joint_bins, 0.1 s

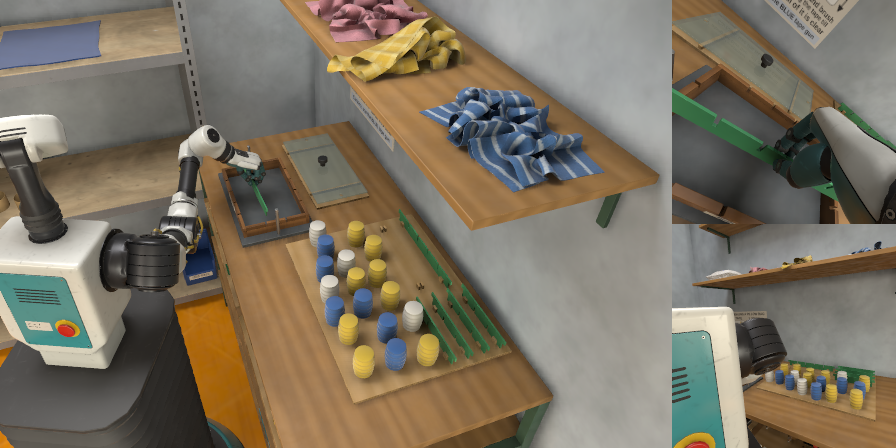R joints 56 -12 56 -47 -92 65, 655 -230 94, 4 -8 -100, 42 -90 9, 0, tips 14 40 124, 24 52 126, 5 53 124, -9 41 57, -20 38 54. Torso joints 319. Base. Camera -713 -611 1116, 76 6 -65, 9 -100 0

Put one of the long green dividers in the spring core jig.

128 128 128 128 128 128 1 128 128 128 128 128 128 128 128 128 128 128 128 128 128 128 128 128 128 128
